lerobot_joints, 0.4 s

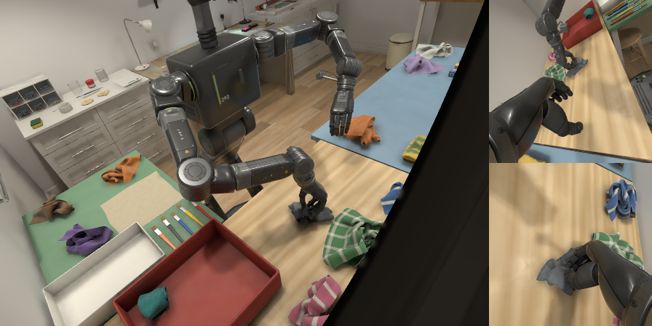R joints 67 25 -90 90 66 -67 12, 427 -55 843, -22 -33 -92, 52 76 -39, 1, tips 16 42 122, 21 57 124, 4 59 124, -13 56 122, -28 58 109. L joints 84 80 -100 122 106 -42 -39, 347 245 968, 3 -7 -100, -37 92 -7, 62, tips 15 -8 124, 21 -85 125, 4 -85 125, -13 -86 122, -28 -88 110. Torso joints 359. Base. Camera 843 -561 1619, -63 44 -64, 68 72 -17
{"right_j1.pos": 67.5, "right_j2.pos": 25.4, "right_j3.pos": -90.1, "right_j4.pos": 90.3, "right_j5.pos": 66.1, "right_j6.pos": -66.9, "right_j7.pos": 11.6, "right_grip.pos": 1, "right_thumb_x.pos": 15.9, "right_thumb_y.pos": 41.7, "right_thumb_z.pos": 122.0, "right_index_x.pos": 20.7, "right_index_y.pos": 56.9, "right_index_z.pos": 124.4, "right_middle_x.pos": 3.9, "right_middle_y.pos": 58.9, "right_middle_z.pos": 124.4, "right_ring_x.pos": -12.7, "right_ring_y.pos": 55.9, "right_ring_z.pos": 121.5, "right_little_x.pos": -28.0, "right_little_y.pos": 57.5, "right_little_z.pos": 109.4, "left_j1.pos": 83.9, "left_j2.pos": 80.2, "left_j3.pos": -99.7, "left_j4.pos": 121.5, "left_j5.pos": 105.7, "left_j6.pos": -41.5, "left_j7.pos": -39.2, "left_grip.pos": 64, "left_thumb_x.pos": 15.1, "left_thumb_y.pos": -8.2, "left_thumb_z.pos": 124.2, "left_index_x.pos": 21.0, "left_index_y.pos": -84.9, "left_index_z.pos": 125.3, "left_middle_x.pos": 3.9, "left_middle_y.pos": -85.1, "left_middle_z.pos": 125.4, "left_ring_x.pos": -12.7, "left_ring_y.pos": -86.1, "left_ring_z.pos": 121.9, "left_little_x.pos": -28.0, "left_little_y.pos": -87.7, "left_little_z.pos": 109.7, "t1.pos": 358.6, "forward.pos": 0.0, "left.pos": 0.0, "turn_left.pos": 0.0}

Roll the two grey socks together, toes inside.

{"right_j1.pos": 66.3, "right_j2.pos": 28.4, "right_j3.pos": -89.0, "right_j4.pos": 93.8, "right_j5.pos": 63.9, "right_j6.pos": -62.9, "right_j7.pos": 12.3, "right_grip.pos": 0, "right_thumb_x.pos": 15.9, "right_thumb_y.pos": 48.9, "right_thumb_z.pos": 119.1, "right_index_x.pos": 20.7, "right_index_y.pos": 51.9, "right_index_z.pos": 123.4, "right_middle_x.pos": 3.9, "right_middle_y.pos": 56.0, "right_middle_z.pos": 123.4, "right_ring_x.pos": -12.7, "right_ring_y.pos": 53.9, "right_ring_z.pos": 121.5, "right_little_x.pos": -28.0, "right_little_y.pos": 55.5, "right_little_z.pos": 109.4, "left_j1.pos": 83.9, "left_j2.pos": 80.2, "left_j3.pos": -99.7, "left_j4.pos": 121.5, "left_j5.pos": 105.7, "left_j6.pos": -41.5, "left_j7.pos": -39.2, "left_grip.pos": 65, "left_thumb_x.pos": 15.2, "left_thumb_y.pos": -8.0, "left_thumb_z.pos": 124.2, "left_index_x.pos": 21.0, "left_index_y.pos": -85.1, "left_index_z.pos": 125.3, "left_middle_x.pos": 3.9, "left_middle_y.pos": -85.2, "left_middle_z.pos": 125.4, "left_ring_x.pos": -12.7, "left_ring_y.pos": -86.3, "left_ring_z.pos": 121.9, "left_little_x.pos": -27.9, "left_little_y.pos": -87.7, "left_little_z.pos": 109.7, "t1.pos": 358.6, "forward.pos": -0.1, "left.pos": 0.0, "turn_left.pos": 0.0}
